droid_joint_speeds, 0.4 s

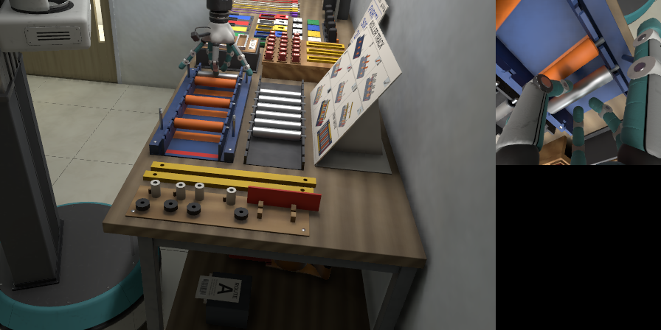R joints -11 38 112 -7 32 -51, 531 78 865, -2 -7 -100, 37 93 -7, 36, tips 0 -27 146, 108 -35 134, 15 21 146, -15 21 147, -105 -34 136. Torso joints 728. Base. Camera 221 -1242 1425, 26 78 -56, 96 -27 6

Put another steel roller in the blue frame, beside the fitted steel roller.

[0.14, -0.09, -0.28, -0.03, 0.41, -0.14, 0.77, 0.000, 0.000, 0.000, 0.004, -0.002, -0.005, 0.000, 0.000, 0.000, 0.000, 0.000, 0.000, -0.011, -0.003, -0.010, 0.000, 0.000, 0.000, 0.000]
